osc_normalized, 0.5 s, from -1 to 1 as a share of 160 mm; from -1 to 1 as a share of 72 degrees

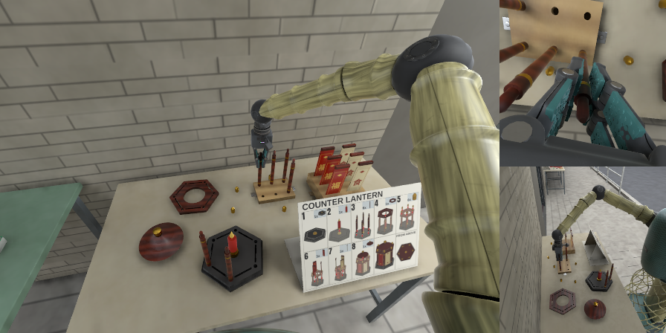R 865 -89 167, 0 1 -100, 0 100 1, 11. Base. Head -3 40. Camera 135 -5 759, 76 -4 -65, -5 -100 0

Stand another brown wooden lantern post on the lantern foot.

[-0.084, 0.010, 0.425, 0.000, 0.000, 0.000, 1.00, 0.000, 0.000, 0.000, 0.000, 0.000]
